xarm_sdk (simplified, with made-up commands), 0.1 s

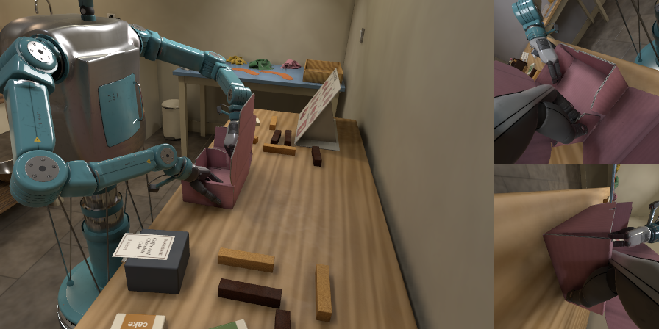R 486 -112 26, 70 -9 -71, 6 100 -7, 15, tips 12 36 125, 21 67 124, 5 66 124. L 483 112 50, 18 16 -97, 5 98 17, 0, tips 16 -38 124, 20 -50 126, 4 -51 124. Base. Camera 729 -913 576, -17 87 -46, 97 22 5
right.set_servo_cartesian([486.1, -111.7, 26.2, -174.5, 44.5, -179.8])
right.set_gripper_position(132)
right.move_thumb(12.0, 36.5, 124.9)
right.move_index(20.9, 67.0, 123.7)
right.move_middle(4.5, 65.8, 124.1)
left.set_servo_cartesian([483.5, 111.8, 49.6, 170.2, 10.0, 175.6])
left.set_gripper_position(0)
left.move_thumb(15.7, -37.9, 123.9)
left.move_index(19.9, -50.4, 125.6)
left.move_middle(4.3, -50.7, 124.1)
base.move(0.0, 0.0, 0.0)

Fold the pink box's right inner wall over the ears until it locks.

right.set_servo_cartesian([490.4, -111.6, 13.6, -174.8, 46.3, -179.4])
right.set_gripper_position(0)
right.move_thumb(18.0, 69.5, 110.9)
right.move_index(20.9, 56.7, 120.8)
right.move_middle(4.5, 60.2, 122.2)
left.set_servo_cartesian([485.5, 111.8, 47.1, 170.1, 9.9, 175.4])
left.move_thumb(18.0, -63.8, 112.0)
left.move_index(19.3, -32.9, 117.7)
left.move_middle(3.8, -49.2, 122.9)
base.move(0.1, 0.0, 0.0)
